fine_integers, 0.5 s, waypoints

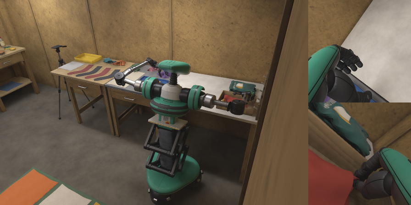R 553 -541 44, 36 -12 -93, 93 0 36, 0, tips 16 41 124, 22 50 126, 7 50 126, -13 47 122, -28 49 109. L 454 259 201, 14 -9 -99, -81 57 -17, 51, tips 15 -14 125, 21 -80 125, 4 -80 125, -12 -81 121, -28 -83 109. Base. Camera -1386 -656 1164, 74 42 -53, 46 -88 -5
55257,-54089,4394,19923,19490,2544,0,1560,4123,12353,2220,5001,12559,670,4965,12600,-1270,4681,12154,-2776,4862,10904,45429,25872,20129,-14071,27065,-2300,5139,1463,-1385,12453,2071,-8011,12527,372,-8038,12532,-1222,-8065,12125,-2762,-8285,10922,0,0,0

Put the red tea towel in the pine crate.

55481,-54144,4561,19905,19438,2704,0,1894,6970,10916,1859,3093,11640,482,3899,12079,-1270,4673,12155,-2768,4858,10905,45446,25882,20107,-14073,27068,-2299,5169,1470,-1363,12453,2068,-8029,12529,375,-8044,12528,-1220,-8083,12127,-2765,-8302,10920,-2,2,0
